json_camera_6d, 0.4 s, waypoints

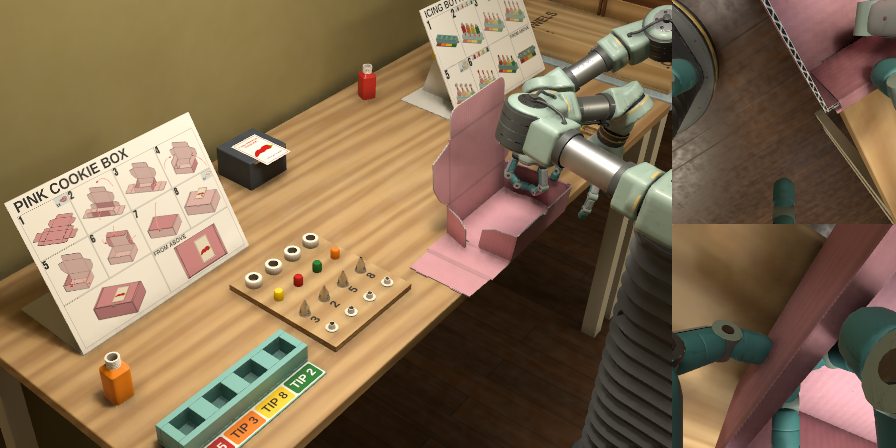R 433 -77 1975, 2 78 62, -64 49 -59, 5, tips 0 -16 132, 6 5 130, -6 5 130. L 527 -67 1886, -18 70 69, -75 -55 36, 118, tips 0 67 147, 58 -34 147, -58 -34 146. Base. Camera 1123, 1 -81 -59
{"right": {"position": [0.433, -0.077, 1.975], "rotation": [0.771, 0.382, -0.510, -0.636, 0.493, -0.593], "gripper": 0.005, "thumb": [0.000, -0.016, 0.132], "index": [0.006, 0.005, 0.130], "middle": [-0.006, 0.005, 0.130]}, "left": {"position": [0.527, -0.067, 1.886], "rotation": [-0.633, 0.451, -0.629, -0.752, -0.552, 0.361], "gripper": 0.118, "thumb": [0.000, 0.067, 0.147], "index": [0.058, -0.034, 0.147], "middle": [-0.058, -0.034, 0.146]}, "base": [0.000, 0.000, 0.000]}

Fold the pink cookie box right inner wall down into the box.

{"right": {"position": [0.434, -0.077, 1.974], "rotation": [0.771, 0.383, -0.509, -0.637, 0.497, -0.590], "gripper": 0.001, "thumb": [0.000, -0.002, 0.122], "index": [-0.010, -0.006, 0.116], "middle": [0.009, -0.006, 0.116]}, "left": {"position": [0.527, -0.050, 1.897], "rotation": [-0.634, 0.451, -0.629, -0.751, -0.552, 0.361], "gripper": 0.118, "thumb": [0.000, 0.066, 0.147], "index": [0.058, -0.034, 0.147], "middle": [-0.058, -0.034, 0.146]}, "base": [0.000, 0.000, 0.000]}
